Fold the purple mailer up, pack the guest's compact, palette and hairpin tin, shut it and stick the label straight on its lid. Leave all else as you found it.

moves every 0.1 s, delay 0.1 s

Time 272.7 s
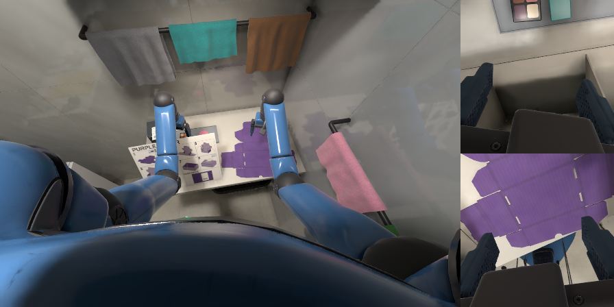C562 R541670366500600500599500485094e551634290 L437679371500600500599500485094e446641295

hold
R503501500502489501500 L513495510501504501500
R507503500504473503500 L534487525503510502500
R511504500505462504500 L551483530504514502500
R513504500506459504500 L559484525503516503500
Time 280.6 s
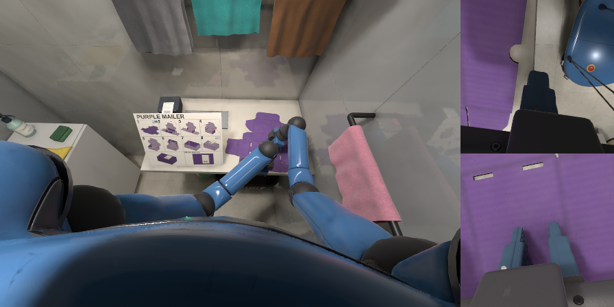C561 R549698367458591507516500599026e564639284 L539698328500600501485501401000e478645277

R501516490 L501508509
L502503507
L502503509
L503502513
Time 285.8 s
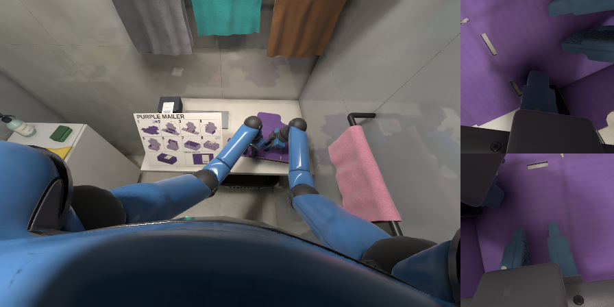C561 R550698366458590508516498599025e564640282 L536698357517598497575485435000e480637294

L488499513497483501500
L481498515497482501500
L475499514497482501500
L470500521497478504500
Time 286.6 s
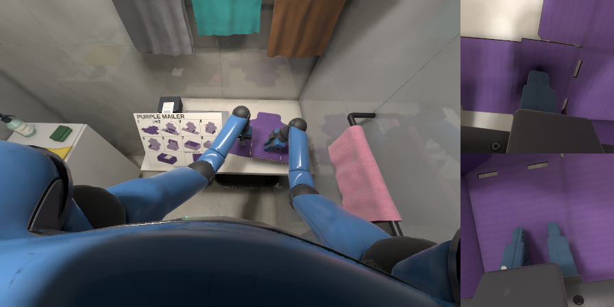C561 R550698366458590508516498599025e564640283 L519697373508600499598492482000e478632304

L499504532501501505500
L502507521501500503500
L503510508
L504512499
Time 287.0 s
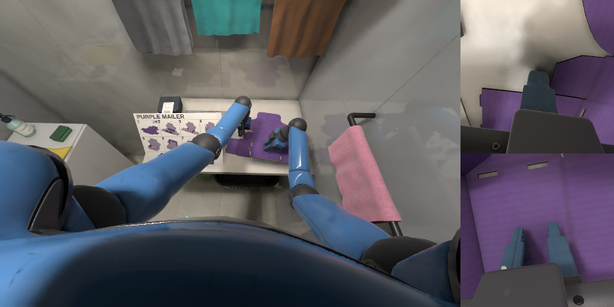C561 R550698366458590508516498599025e564640282 L517698387500600500599500483000e483616319

L505508497500501500500
L506503499
L510503499
L511502499
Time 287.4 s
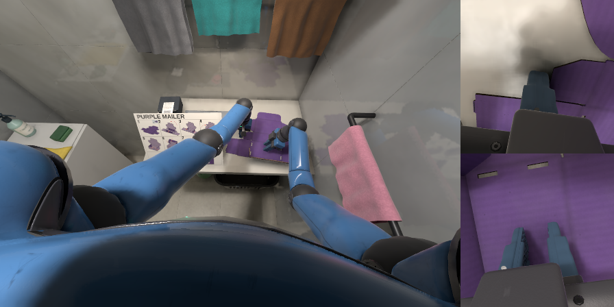C561 R550698366458591508516498599025e565640283 L519700386500600500598500482000e486613321

L508500499
L508495499
L510489499
L514484499
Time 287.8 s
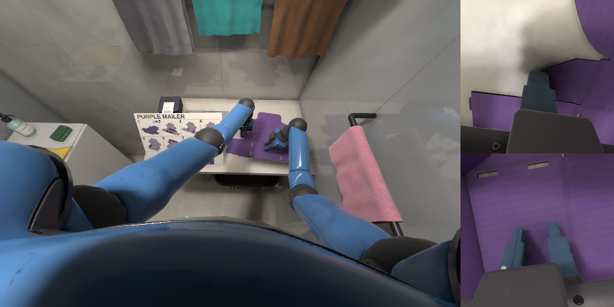C562 R551698365459591508516499599025e565640282 L520699386499600500598501483000e486613320

L519482498
L519483498499500498500
L509486500499500496500
L498491503499500496500
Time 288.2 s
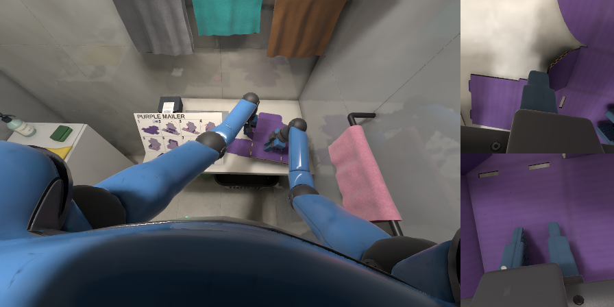C561 R550698366459591508516499599025e564640283 L525690386500600500598500483000e487616318

L496495504
L499499503499500499500
hold
hold
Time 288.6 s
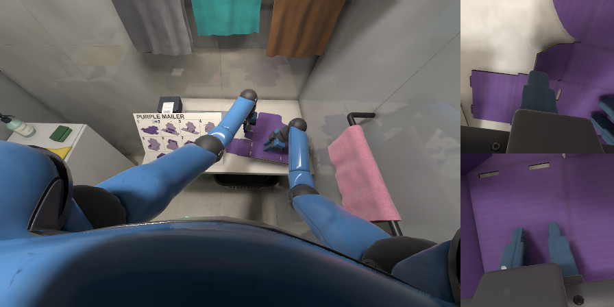C561 R550698365458591508516499599025e564640283 L524688386503600499598497483000e485618317

hold
hold
L500502503
L500503503
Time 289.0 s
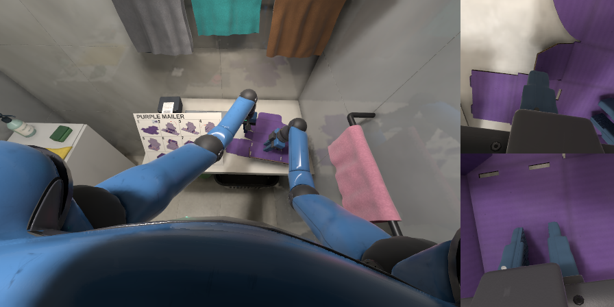C561 R550698365458591508516499599025e564640283 L523688386503600499598497483000e485617317

hold
hold
R500513495 L485509505507501507500
R501511494 L472518507513503512500
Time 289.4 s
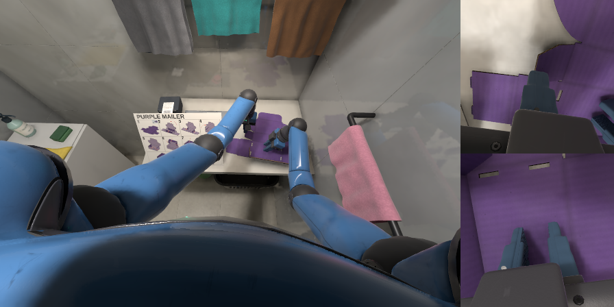C561 R550698365458591508516499599025e564640282 L523688386502600501598498482000e485617317

R501508495 L478526502510502509500
R500506496 L492526498
L499520496
R500506496499498500500 L500511494500499500500
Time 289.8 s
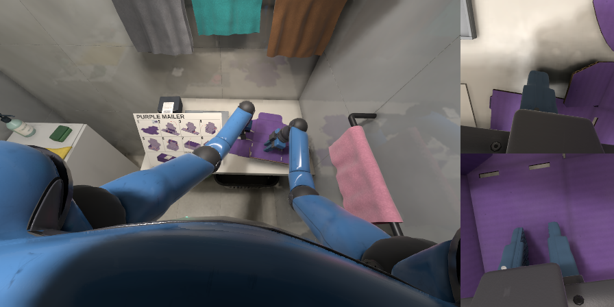C562 R550698364458590507516499599026e564640281 L515699386492599512598510481000e482625310

R500506490499492500500 L495505480500492500500
R499506483499485499500 L489504464500485500500
R497506480499482499500 L487504457499482500500
R496506481499481500500 L488504456499482501500
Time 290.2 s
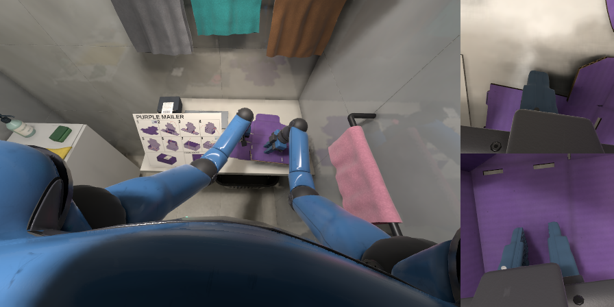C562 R550698360458591501501499600026e564640281 L512700376491599512599510496000e479632302

R496506483499481500500 L491504457499482501500
R496506484499481500500 L493504458498481500500
R494506484499481500500 L493504458498481500500
R493506485499482500500 L493504460498483500500
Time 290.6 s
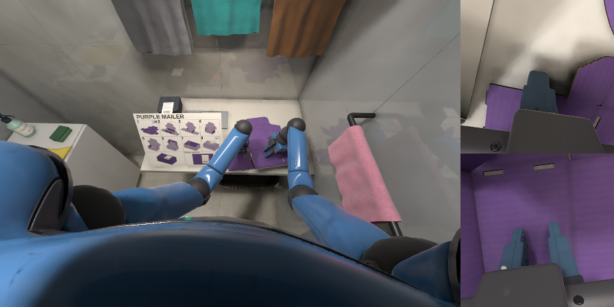C562 R548698353460591487470500595026e563640281 L508700357487599509596510526000e472644285

R494506489500489500500 L496504473498489500500
L498504488
hold
hold
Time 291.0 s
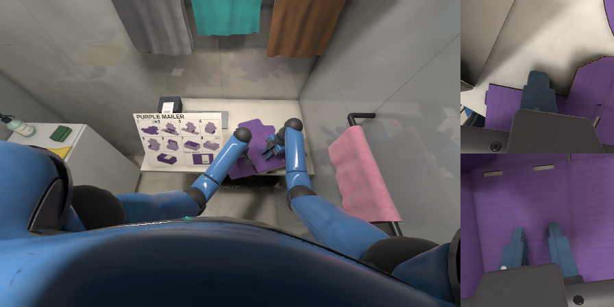C562 R547698351462591484461500592026e562641281 L507700350487599507593510536000e470646280

R496505496499493501500 L500503489499496501500
R494505493499487501500 L500503479499492500500
R492505493499485500500 L499503474499488500500
R492505494499485500500 L498503474498486500500
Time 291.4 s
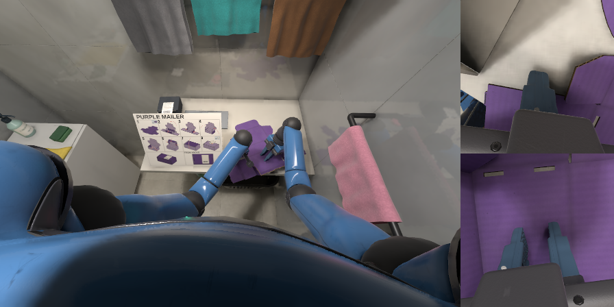C562 R546698349464591479450500587026e562640282 L507700345486599506590510543000e469647278

R492505495500486500500 L499503476498486500500
R493505495500488500500 L500503480499488500500
R495505496499492501500 L500503488499493500500
hold
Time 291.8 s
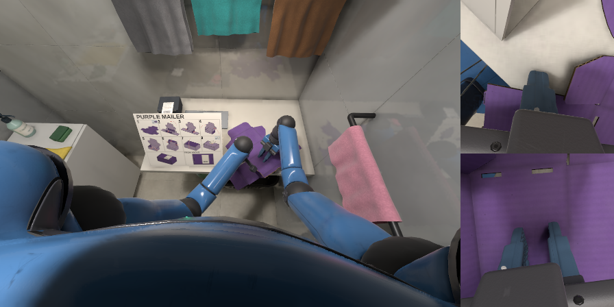C562 R544698348469591473435500576026e560639284 L507700336486599504580510559000e466649272

hold
L500503498
hold
R499507498500499500500
R498508498500498500500
R496508499499497500500
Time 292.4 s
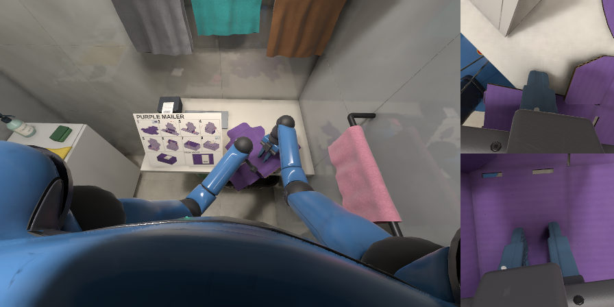C562 R544698348469591472433500574026e560639285 L507700336486599503579510560000e466649272

R494507501499497500500
R494507502
hold
hold
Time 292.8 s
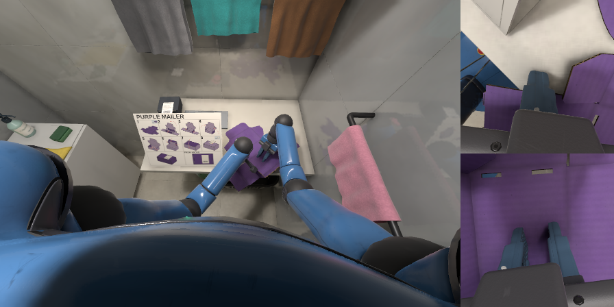C561 R543698349470591471431501572026e559638287 L507700336485599503579510560000e466649272

hold
R499507498 L495492507502501486522
R501506496 L492482513506501473500
L500482515510501473500
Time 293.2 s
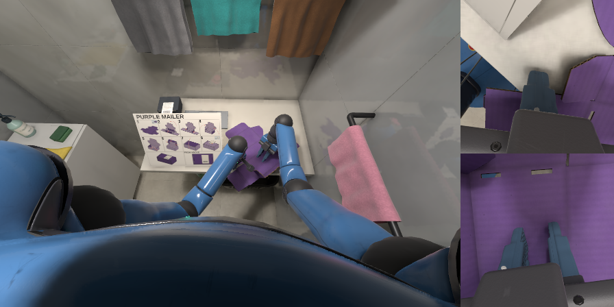C562 R543698348470591471431500572026e559638286 L505696338505600507580491559000e459650267

L512490513513500478500
L514499510514500481500
L510505507514500482500
L506508505513500483500
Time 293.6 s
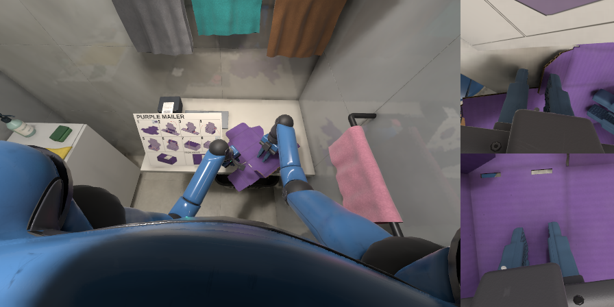C562 R543698348469591471431499572026e559638285 L509694342535590526572456553022e453652256

L504508503511500485500
L507505505508500488500
L510502508506500492500
L513497511504500496500
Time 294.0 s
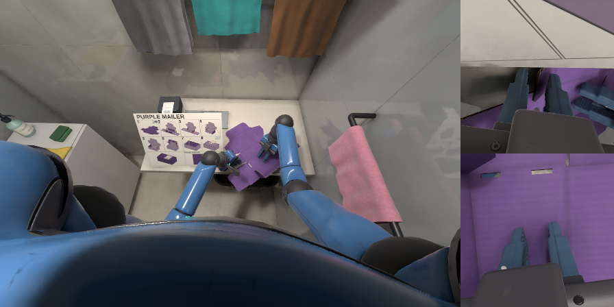C562 R543698348470591472431500572026e559638285 L512696344550579537563438547022e450652250

L513495512
L508495508
L503499503
L501500501
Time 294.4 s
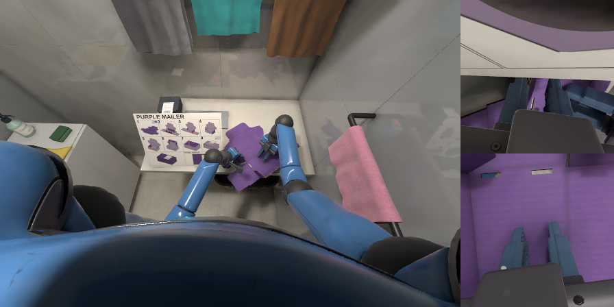C562 R543698348469591471431500572026e559638285 L516695348551577538562436546022e451652253

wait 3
L500500500
L500499499
hold
hold
